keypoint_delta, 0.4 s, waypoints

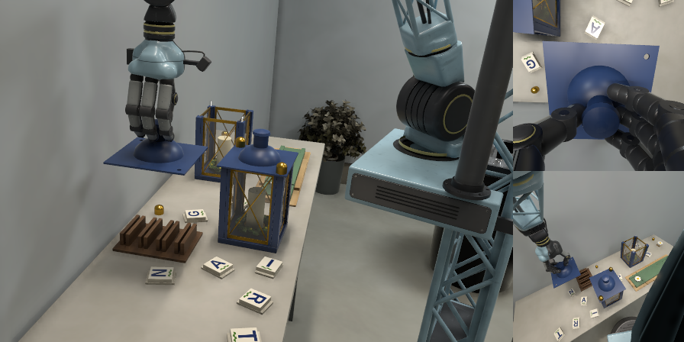R -179 324 993, -1 100 -2, -20 -2 -98, 31, tips 0 -26 176, 30 18 177, 0 28 179, -30 19 177. Camera 651, 3 38 92, 100 -7 0

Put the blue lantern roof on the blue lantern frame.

R531499660498499486504500515t500505498i500500500m500490497r500500500
